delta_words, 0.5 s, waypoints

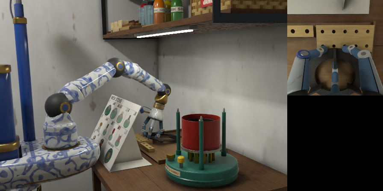R 19 457 1682, -33 93 -13, 11 18 98, 48, tips 0 -32 147, 27 14 147, -29 17 147. Base. Camera 500, 0 14 99, 100 3 0

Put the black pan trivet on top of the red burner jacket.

R up 4 tipaway 0 close 27t500517494i479489490m521488492 B500500500
